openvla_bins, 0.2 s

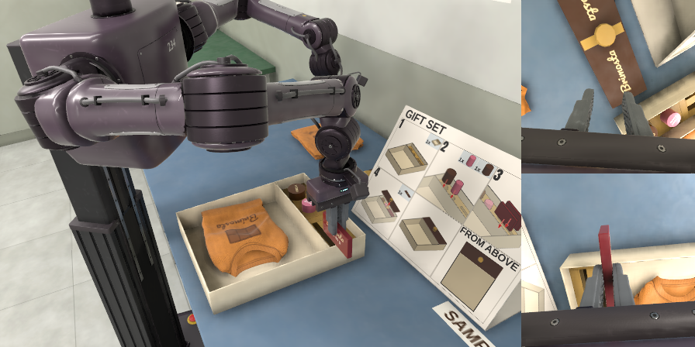R 156 108 866, 9 84 54, -92 27 -27, 10. L 215 -96 1170, 22 93 28, -16 32 -93, 34. Base. Camera 706, -9 -84 -54

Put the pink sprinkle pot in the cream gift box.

126 122 139 128 128 128 18 140 124 133 128 152 133 79 128 128 128
